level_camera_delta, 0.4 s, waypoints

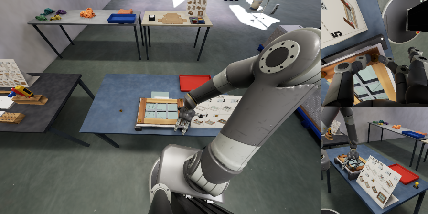R 180 753 363, 0 100 0, -45 0 -89, 18, tips 0 -22 175, 30 99 175, 0 20 178, -30 97 176. Base. Head 11 57. Camera 1681, 0 84 54, 100 0 0

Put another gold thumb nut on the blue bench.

R507367507500500500485t500513495i500500499m500478491r500500500 E500500
